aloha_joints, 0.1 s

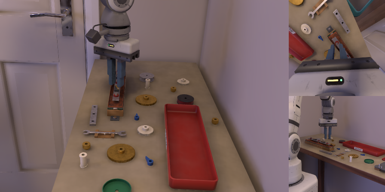R joints -8 17 114 0 49 142, 514 61 87, 0 0 -100, -72 69 0, 15. Torso joints 435. Base. Camera 367 -687 444, 26 85 -47, 96 -27 5
[-0.134, 0.300, 1.991, 0.000, 0.847, 2.473, 0.14, 0.435, 0.000, 0.000, 0.000]

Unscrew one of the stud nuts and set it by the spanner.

[-0.133, 0.332, 2.017, 0.000, 0.788, 2.475, 0.14, 0.435, 0.000, 0.000, 0.000]
